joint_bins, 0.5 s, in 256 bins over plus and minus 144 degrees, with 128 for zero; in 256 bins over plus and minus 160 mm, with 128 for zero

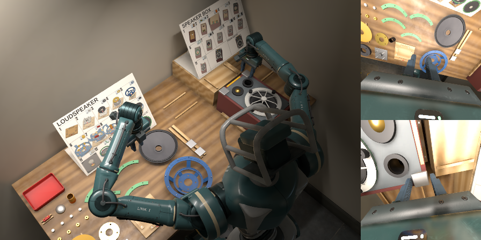R joints 93 42 -90 42 -89 93 -101, 594 -435 157, 0 1 -100, 98 20 0, 47. L joints 115 57 -87 105 110 -109 -114, 409 271 312, 1 0 -100, 25 -97 0, 26. Torso joints 380. Base. Camera -270 497 1430, 50 -31 -81, -53 -85 0

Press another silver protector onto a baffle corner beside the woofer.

130 128 128 127 128 130 128 109 128 128 128 128 128 128 128 60 128 128 128 128
